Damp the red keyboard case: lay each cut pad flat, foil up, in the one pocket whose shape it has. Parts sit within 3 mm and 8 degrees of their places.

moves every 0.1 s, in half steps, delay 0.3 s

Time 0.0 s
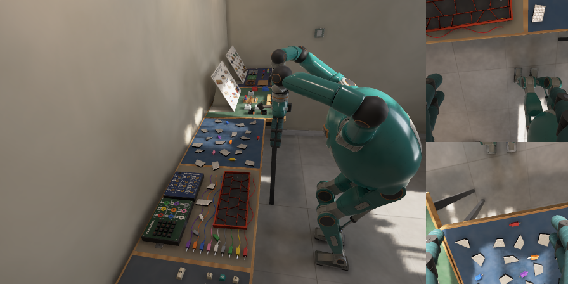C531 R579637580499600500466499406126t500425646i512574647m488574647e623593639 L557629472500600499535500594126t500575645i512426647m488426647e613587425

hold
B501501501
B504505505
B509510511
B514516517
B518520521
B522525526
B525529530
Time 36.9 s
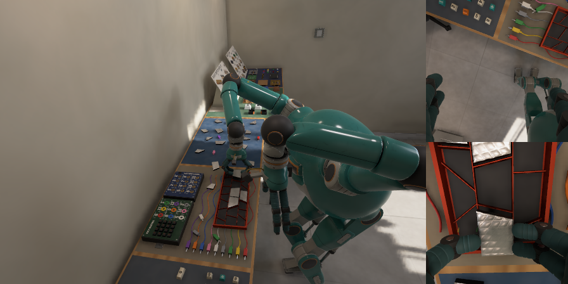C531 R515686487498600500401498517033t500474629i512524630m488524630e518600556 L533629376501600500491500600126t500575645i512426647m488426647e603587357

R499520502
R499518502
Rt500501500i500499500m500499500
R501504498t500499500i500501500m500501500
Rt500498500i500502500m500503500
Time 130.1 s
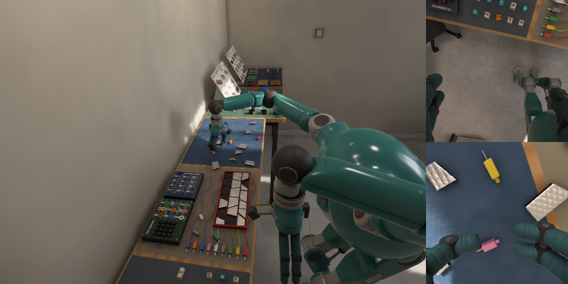C531 R495680541500600498450498413036t500473629i512526630m488526630e568627562 L533629344500600500506500600126t500575645i512426647m488426647e600587315

R502526588500468500500
R501526548500480500500
R501516518502490501500
R500506504502496501500
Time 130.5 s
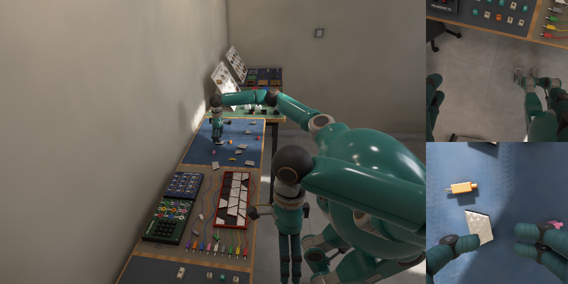C531 R496684566500600497475497403036t500473629i512526630m488526630e571628564 L533629344500600500506500600126t500575645i512426647m488426647e600587315

hold
hold
R498512499
R498524499
R500528500
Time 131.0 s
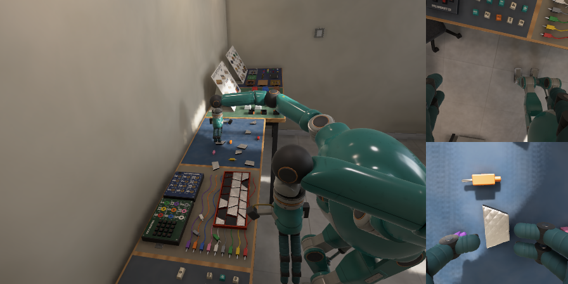C531 R496686568499600498480498402036t500473629i512526630m488526630e571629564 L533629344500600500506500600126t500575645i512426647m488426647e600587315

R500524500
R501514498
hold
hold
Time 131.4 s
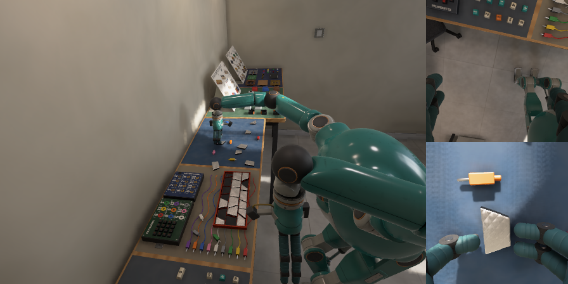C531 R496691568499600498480498402036t500473629i512526630m488526630e571631564 L533629344501600499506500600126t500575645i512426647m488426647e600587315

Rt500505500i500496500m500496500
Ri500490500m500490500
Rt500505500m500495500
Ri500495500m500495500
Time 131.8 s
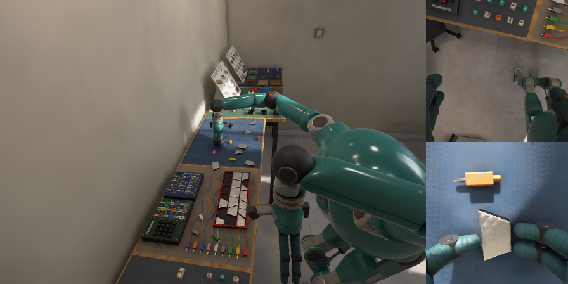C531 R496692568499600498480498402034t500474629i512526630m488525630e571631564 L533629344500600500506500600126t500575645i512426647m488426647e600587315

Rt500500499i500500499m500500499
Rt500502498i500499499m500499499
hold
Rt500504498i500497499m500497499
Rt500504499
hold
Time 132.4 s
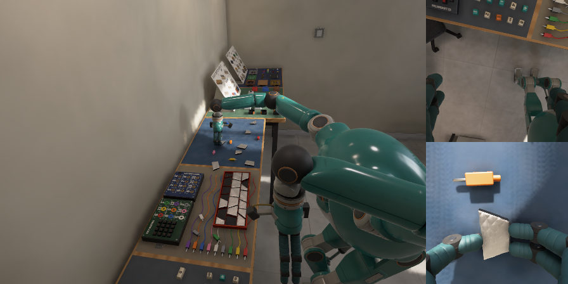C531 R496692568499600498480498402027t500476629i512520630m488520630e571631564 L533629344501600500506500600126t500575645i512426647m488426647e600587315

hold
R500484496500506500500
R500466480500514500500
R498456438500532500500
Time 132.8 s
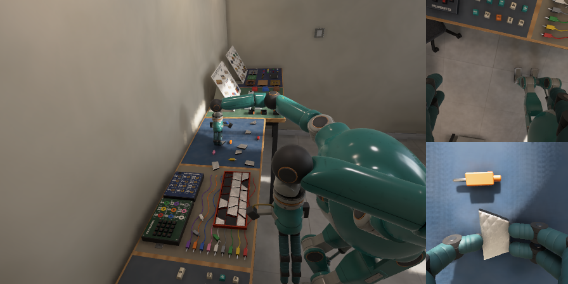C531 R496692568499600498480498402027t500476629i512520630m488520630e571631564 L533629344500600500506500600126t500575645i512426647m488426647e600587315

R497458396500548500500
R499468371502550501500e489484491
R499478365500548500500e474490485
R499486365500544500500e467498480
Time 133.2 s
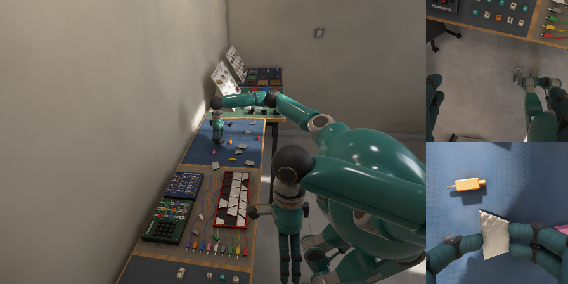C531 R496685559499600498463498407027t500476630i512520630m488520630e571628564 L533629344501600499506501600126t500575645i512426647m488426647e600587315

R498492362500542500500e456500470
R498494362498540499500e449500463
R498494362498540499500
R498496362500540500500
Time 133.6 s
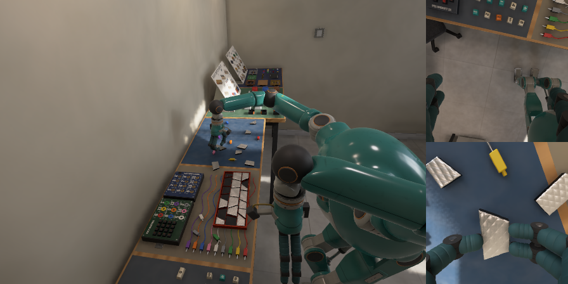C531 R496680530498600499434498424027t500476630i512520630m488520630e564627559 L533629344501600499506501600126t500575645i512426647m488426647e600586315

R498498362500538500500
R498500362497538501500e438500432
R498502362497538501500
R500502363500538500500
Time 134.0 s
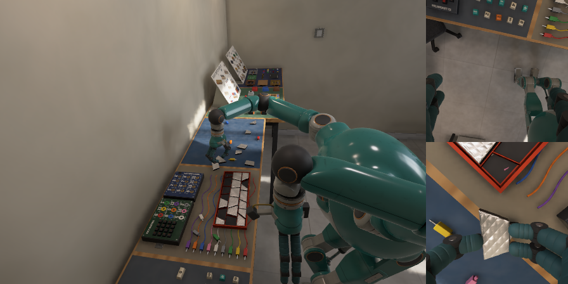C531 R495679500498600500416499446027t500476630i512520630m488520630e550628548 L533629344501600499506501600126t500575645i512426647m488426647e600587315

R499504365500538500500
R497506364499540502500
R498510362500542500500e458498390
R500514363500544500500
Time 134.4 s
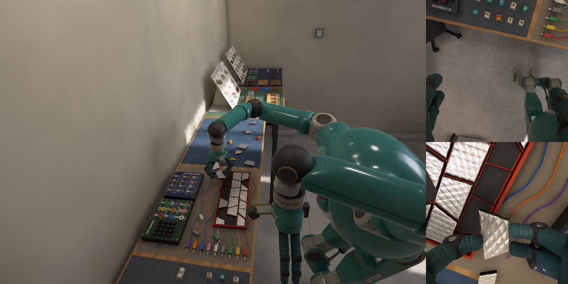C531 R495680471498600500404498472027t500476630i512520630m488520630e537629529 L533629344501600499506501600126t500575645i512426647m488426647e600586315

R499518371499544502500
R500522409499534502500
R501522448499522502500
R500516480
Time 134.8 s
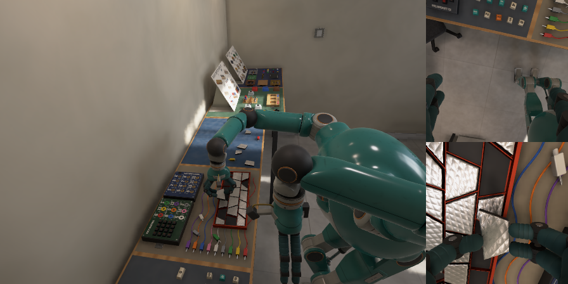C531 R495682441499600501400499503027t500476630i512520630m488520630e530630504 L533629344501600499506501600126t500575645i512426647m488426647e600586315

hold
R499500502498500499500
hold
R500500500
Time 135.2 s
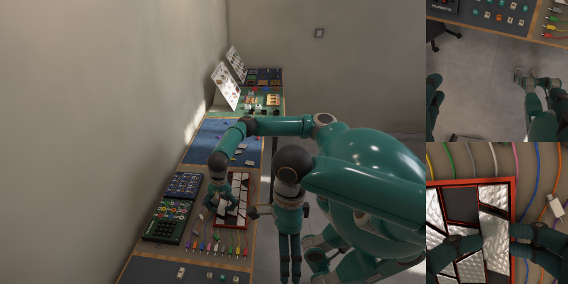C531 R495686431498600501401498517027t500476630i512520630m488520630e529631498 L533629344500600499506501600126t500575645i512426647m488426647e600587315

R500506500
R500512500
R502514501
R502514501502500501500t500503498i500498499m500498500
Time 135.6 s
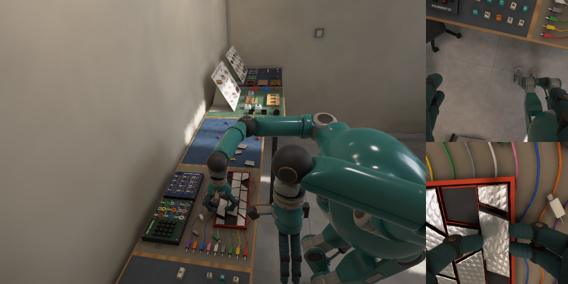C531 R495686431498600500401498517027t500476630i512520630m488520630e529632498 L533629344500600500506500600126t500575645i512426647m488426647e600587315

R500508500t500501500i500499500m500499500
Rt500499500i500501500m500501500
R500500500t500497500i500502500m500502500
Rt500497500i500503500m500503500
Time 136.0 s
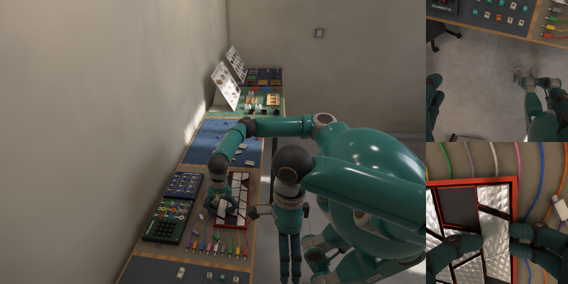C531 R495689431498600501401498517027t500476629i512520631m488520631e529633498 L533629344500600500506500600126t500575645i512426647m488426647e600587315

Rt500498500i500504500m500503500
hold
hold
Rt500501500m500501500
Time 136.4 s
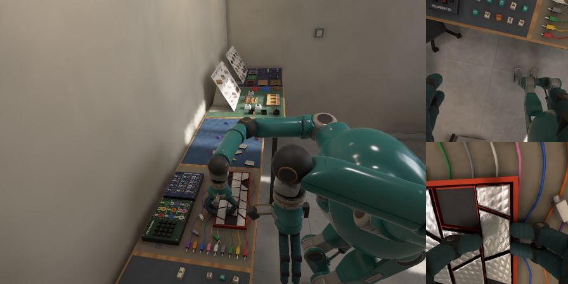C531 R495689431498600501401498517031t500474630i512522631m488522631e529633498 L533629344500600500506500600126t500575645i512426647m488426647e600587315

hold
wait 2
R500482504500494500500t500498500i500501500m500502500
R506464516500484500500
R524454551498464499500e509470560
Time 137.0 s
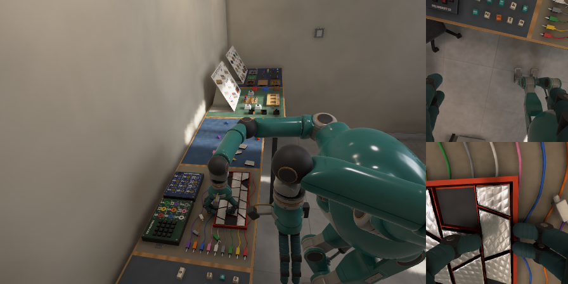C531 R495689431498600501401498517033t500475630i512525631m488524631e529633498 L533629344501600500506500600126t500575645i512426647m488426647e600587315

R542456590498444499500i500501500
R553466616500440500500
R558480625500444500500
R559490626501446498500
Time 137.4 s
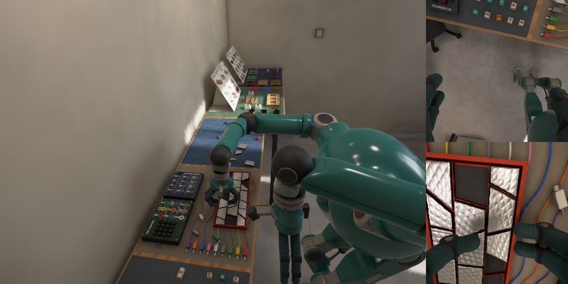C531 R500681441498600500400498492036t500473629i512526631m488526631e531628511 L533629344501600500506500600126t500575645i512426647m488426647e600587315

R559498626501448498500e568494621
R559502626501450498500e582492618
R559504626501450498500e592492609
R558506625501450498500e606490602
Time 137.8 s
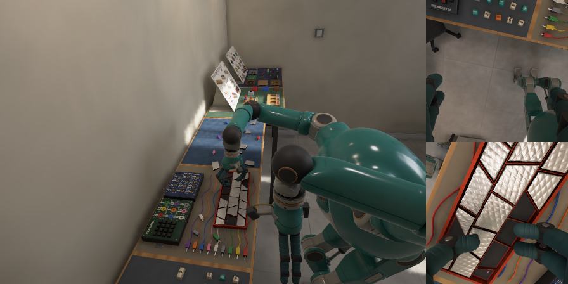C531 R512678468497600499412497453036t500473629i512526631m488526631e543627538 L533629344500600500506500600126t500575645i512426647m488426647e600587315

R558514625502450496500e616488591
R558520623501448498500e623484574
R553526614501448498500e623476559
R537530581501458498500e587484535
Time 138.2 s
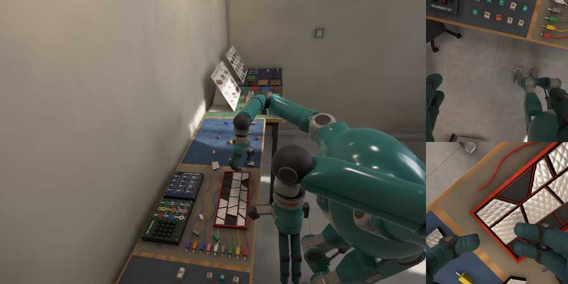C531 R525680495498600498435497424036t500473629i512526631m488526631e565625560 L533629344501600500506500600126t500575645i512426647m488426647e600587315

R520528544501474498500
R506518516501488498500
hold
hold
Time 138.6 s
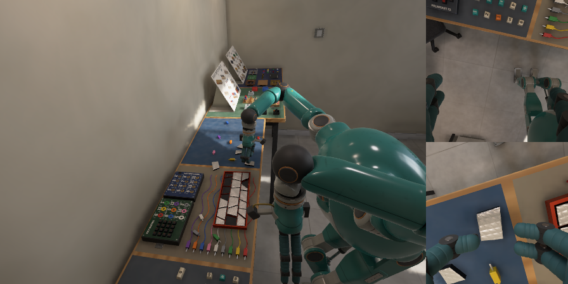C531 R533686513499600498460498408036t500473629i512526631m488526631e584622569 L533629344500600500506500600126t500575645i512426647m488426647e600587315

R500500500
R500502500
R500512500
R500524500
R500528500
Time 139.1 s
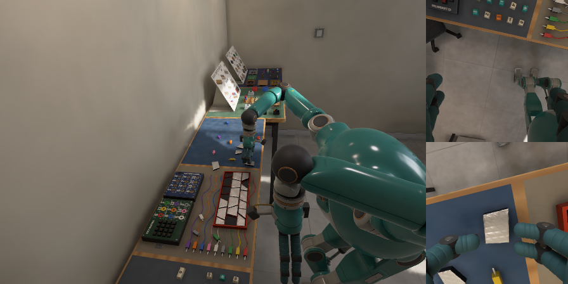C531 R533687514500600498461498408036t500473629i512526631m488526631e585622569 L533629344500600500506500600126t500575645i512426647m488426647e600587315

R501524498
R501514498
hold
hold
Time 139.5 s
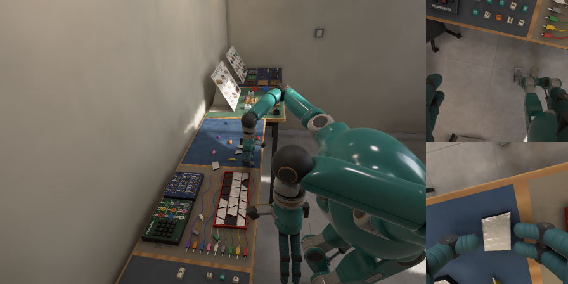C531 R533692513500600498461498408036t500473629i512526631m488526631e584623569 L533629344501600499506500600126t500575645i512426647m488426647e600587315

Rt500505500i500496500m500496500
Rt500506500i500495500m500495500
Ri500495500m500495500
Ri500495500m500495500
Rt500499499i500499499m500499499
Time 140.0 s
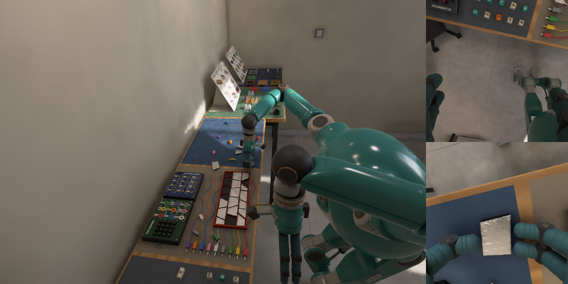C531 R533692513500600498461498408033t500475630i512525631m488525631e584624569 L533629344500600500506500600126t500575645i512426647m488426647e600587315

Rt500501498i500498498m500498498
hold
Rt500503499i500497499m500497499
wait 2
R498484499499504502500
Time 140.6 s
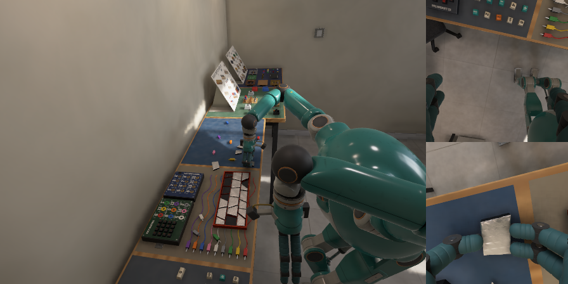C531 R533692513500600498461498408027t500476629i512521630m488521630e584624569 L533629344500600500506500600126t500575645i512426647m488426647e600587315

R494468493499512502500
R478454469502536501500t500503499
R460450441500558500500
R446460423500568500500
R441476414500568500500e399514446
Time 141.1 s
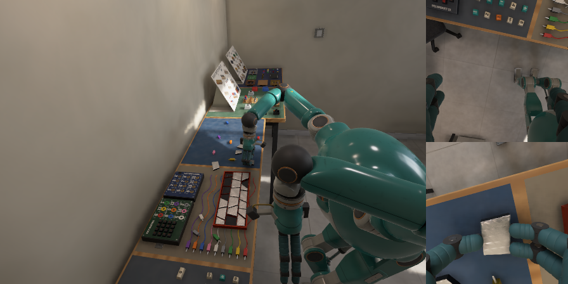C531 R532688512499600498455498411027t500476629i512521630m488521630e581623568 L533629344500600499506500600126t500575645i512426647m488426647e600587315

R439486409500566500500e399510435
R439492409502564501500e405508427
R439500409502562501500e414508422
R439506409499564502500
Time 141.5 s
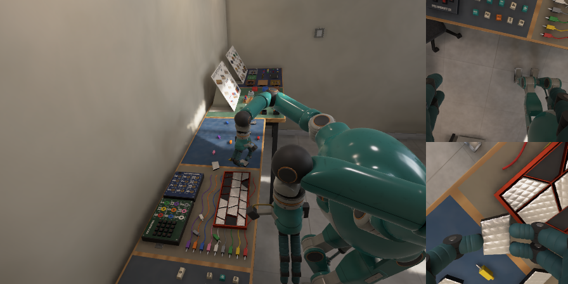C531 R521680495499600499418498442027t500477629i512521630m488521630e560626557 L533629344501600499506501600126t500575645i512426647m488426647e600587315

R440514411499566502500
R446522418499564502500
R462528442499548502500
R480526470499528502500
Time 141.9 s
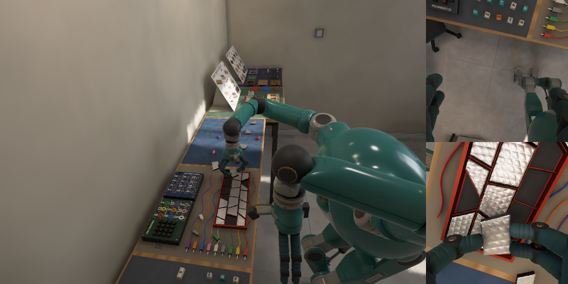C531 R508680476498600500401498486027t500477629i512521630m488521630e543629539 L533629344501600499506501600126t500575645i512426647m488426647e600586315

R493518491499512502500
hold
hold
hold
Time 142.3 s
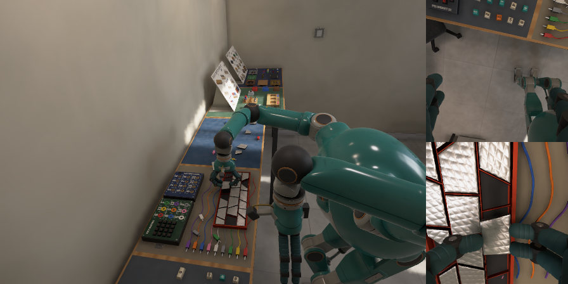C531 R501686465498600501401498516027t500477629i512521630m488521630e538632530 L533629344501600499506501600126t500575645i512426647m488426647e600586315

R499498502500500500500
hold
R500502500
R503510499
R502514501
R500514500
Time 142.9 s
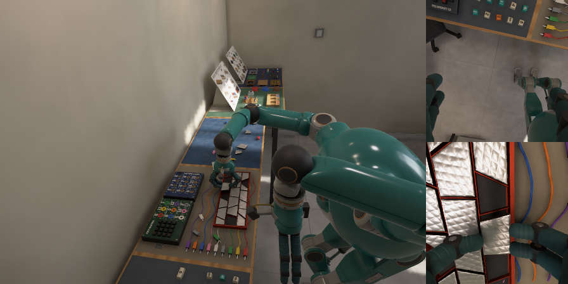C531 R501686465498600500401498517027t500477629i512521630m488521630e538632531 L533629344500600500506500600126t500575645i512426647m488426647e600586315

R500512500t500502499i500499500m500499500
Rt500499500i500499500m500499500
Rt500498500i500502500m500502500
Rt500497500i500503500m500503500
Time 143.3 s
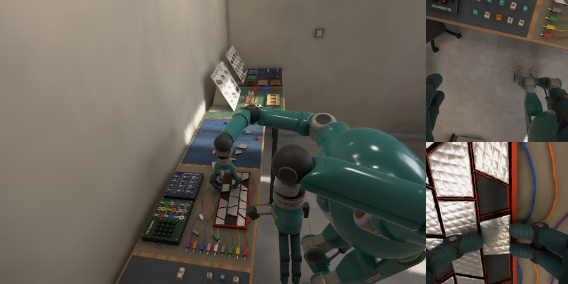C531 R501689465498600500401498517027t500477629i512521630m488521630e538633531 L533629344500600500506500600126t500575645i512426647m488426647e600586315

Ri500504500m500504500
hold
hold
hold
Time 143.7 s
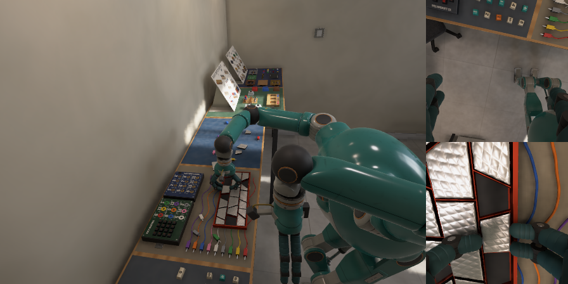C531 R501689465498600500401498517031t500475629i512523630m488523630e538633531 L533629344500600500506500600126t500575645i512426647m488426647e600586315

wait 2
R499484502500498500500t500499500i500502500m500501500
R498466510500496500500
R489452541500490500500i500501500
R480450576500484500500m500501500e528470542
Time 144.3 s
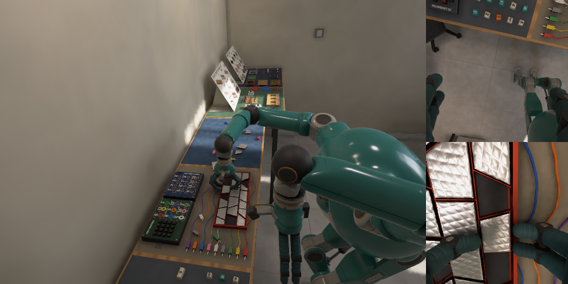C531 R501689465498600500401498517034t500474629i512525630m488525630e538633531 L533629344501600500506500600126t500575645i512426647m488426647e600586315

R476462601500482500500e537478555
R477482610500482500500e543486558
R475498613500482500500
R473506613500484500500
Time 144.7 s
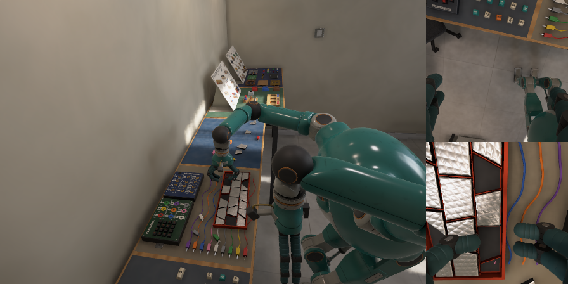C531 R498679476498600500400498508036t500473629i512526630m488526630e543628539 L533629344501600500506500600126t500575645i512426647m488426647e600587315

R476524612501484498500
R477530603503484499500
R485534570502488501500
R492532534500492500500
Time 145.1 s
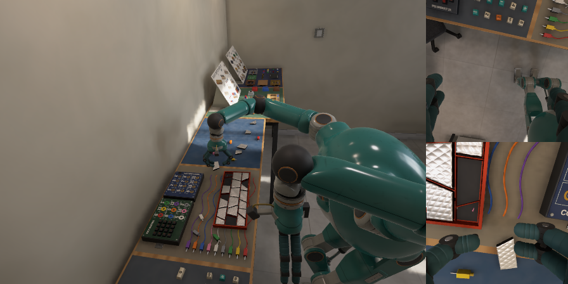C531 R493679501498600499400498496036t500473629i512526630m488526630e552628550 L533629344500600500506500600126t500575645i512426647m488426647e600586315

R496520509
hold
hold
hold
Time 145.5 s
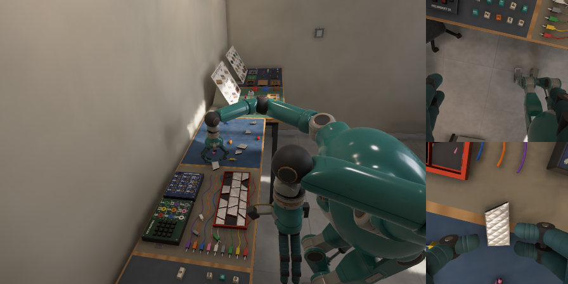C531 R490686513499600499401498487036t500473629i512526630m488526630e555631553 L533629344500600500506500600126t500575645i512426647m488426647e600586315

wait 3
R500498500
hold
hold
R500500500
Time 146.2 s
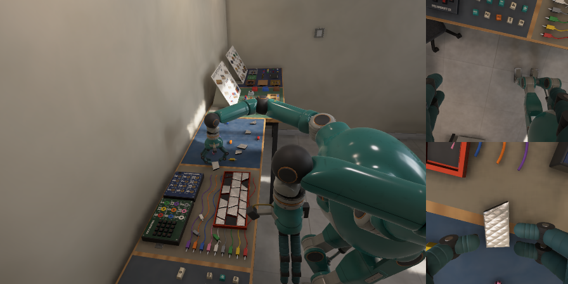C531 R490686513498600500401498488036t500473629i512526630m488526630e555631553 L533629344501600500506500600126t500575645i512426647m488426647e600586315

R500502500
R500512500
R498524499
R498528499500502500500
R500526500
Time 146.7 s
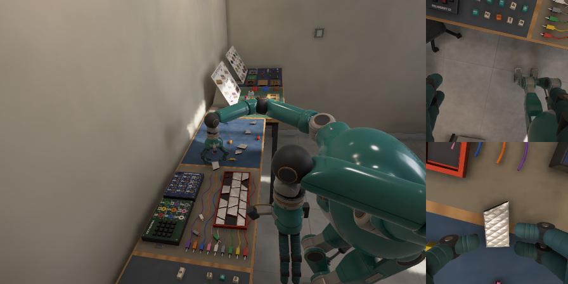C531 R490687513498600500401498488036t500473629i512526630m488526630e555631553 L533629344500600500506500600126t500575645i512426647m488426647e600586315

hold
R500504500
hold
Rt500505500i500492500m500492500
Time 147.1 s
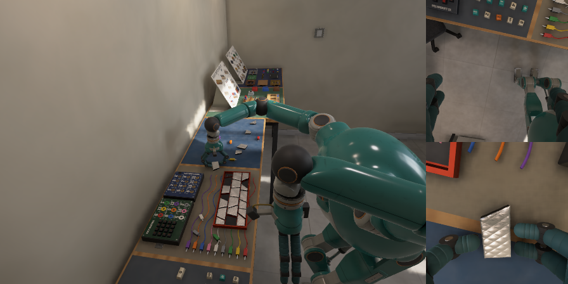C531 R490692513498600500401498488036t500473629i512526630m488526630e554633553 L533629344501600500506500600126t500575645i512426647m488426647e600586315

Ri500490500m500490500
Rt500505500i500495500m500495500
Rt500500501i500498500m500498500
Rt500500499i500499499m500499499
Rt500502498i500498498m500498498
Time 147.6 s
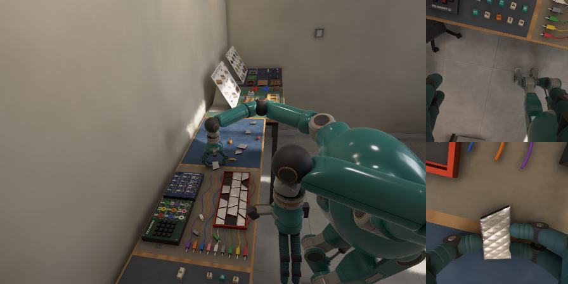C531 R489691513498600500401498488027t500476630i512520631m488520631e554633553 L533629344500600500506500600126t500575645i512426647m488426647e600586315

Rm500498499
Rt500504498i500497499m500497499
Rt500504499
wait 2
R500484500500490500500
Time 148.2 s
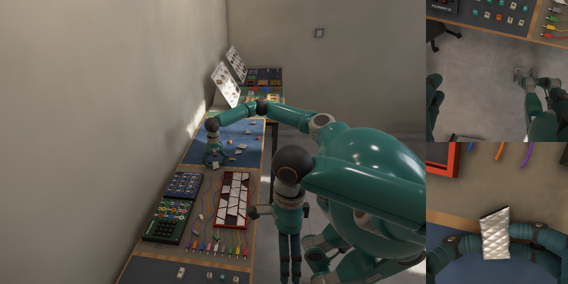C531 R489692513498600500401498488027t500476629i512520630m488520630e554633553 L533629344501600500506500600126t500575645i512426647m488426647e600586315

R502468496500476500500
R506458487500444500500e499478497
R508458475500414500500e496478494
R512466466500402500500
